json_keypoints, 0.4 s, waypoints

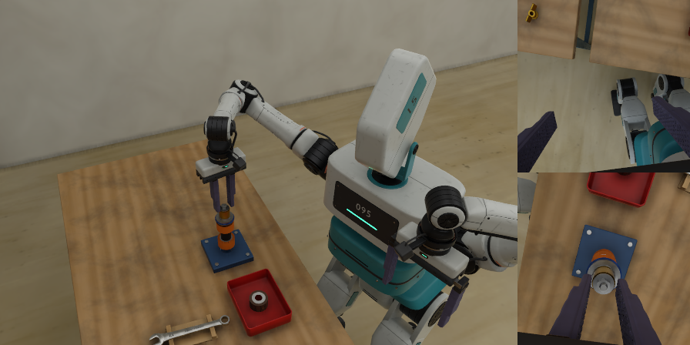R 351 -328 206, 0 0 -100, 99 -17 0, 33. L 279 247 300, 0 0 -100, 0 -100 0, 128. Base. Camera 924 501 1129, -50 -59 -63, -76 65 0
{"right": {"points": [351.5, -328.8, 326.1, 325.1, -323.8, 206.2, 377.4, -332.6, 206.0]}, "left": {"points": [278.9, 247.0, 419.6, 278.9, 173.0, 299.6, 278.9, 321.0, 299.6]}, "base": [0.0, 0.0, 0.000]}

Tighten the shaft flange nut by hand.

{"right": {"points": [352.5, -329.0, 325.9, 329.8, -343.6, 206.1, 373.9, -314.2, 205.8]}}
